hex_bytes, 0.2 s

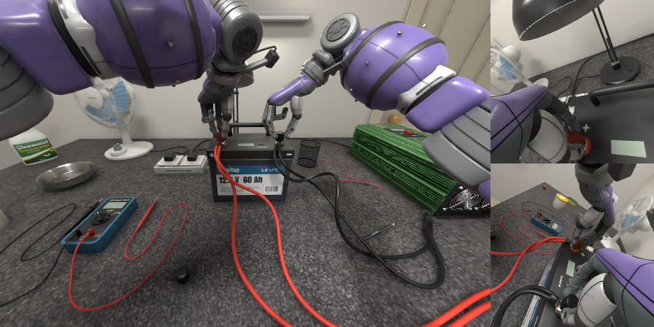R 93 135 414, 0 100 -1, -99 0 15, 14, tips 15 33 124, 24 60 125, 6 62 125, -10 40 63. L -63 133 411, 0 100 0, 55 0 -83, 14, tips 16 -33 124, 23 -62 125, 6 -62 125, -10 -40 63. Base. Head 0 29. Camera 346, 0 48 88, 100 0 0

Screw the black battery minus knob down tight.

8028077F9808800C8FFFF7F47A883880582F81680182881D8008007F08067FB8058097F5C86FEA7F87F28038018177FD8018178028008007EF800800800800800
